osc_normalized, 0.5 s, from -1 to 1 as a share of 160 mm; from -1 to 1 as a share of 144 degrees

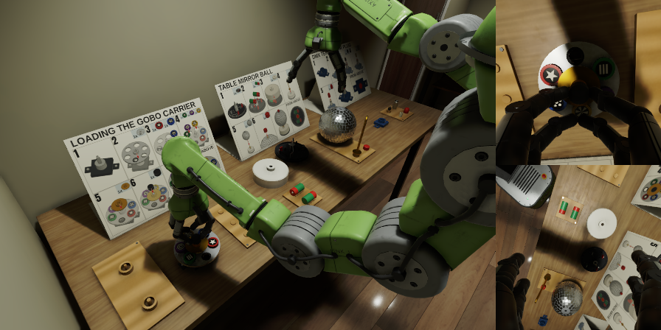R 648 38 369, 0 2 -100, 70 71 1, 126, tips 18 -74 147, 18 74 147, -18 74 147, -18 -74 147. L 473 462 75, 0 0 -100, -22 98 0, 20, tips 19 18 147, 18 -18 146, -18 -8 142, -18 7 142. Base. Camera -61 517 699, 74 -29 -61, -35 -94 2

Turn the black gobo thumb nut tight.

[0.000, 0.000, 0.000, 0.000, 0.000, 0.000, -1.00, 0.000, 0.000, 0.000, 0.000, 0.000, 0.000, 0.000, 0.000, 0.000, 0.000, 0.000, 0.000, -0.048, -0.111, 0.000, 0.002, 0.000, -0.442, 0.92, 0.000, 0.000, 0.000, 0.000, 0.000, 0.000, 0.000, 0.000, 0.000, 0.000, -0.006, 0.001, 0.000, 0.000, 0.000]
